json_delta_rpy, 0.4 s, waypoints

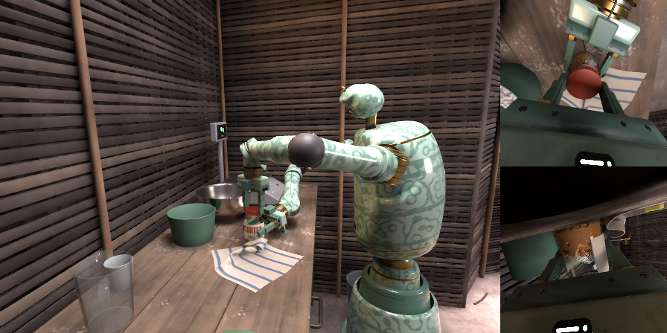R 532 230 48, 57 80 -21, -81 58 1, 71. L 529 227 126, 1 1 -100, -88 48 -1, 60. Camera 294 1183 463, 24 -95 -18, -97 -24 -4

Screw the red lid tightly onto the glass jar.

{"right": {"position": {"x": 1.0, "y": -0.8, "z": 0.3}, "rotation": {"roll": 0.0, "pitch": -0.2, "yaw": -0.1}, "grip": 0.55}, "left": {"position": {"x": 1.3, "y": 0.0, "z": -5.1}, "rotation": {"roll": -0.2, "pitch": 0.1, "yaw": 0.1}, "grip": 0.45}}
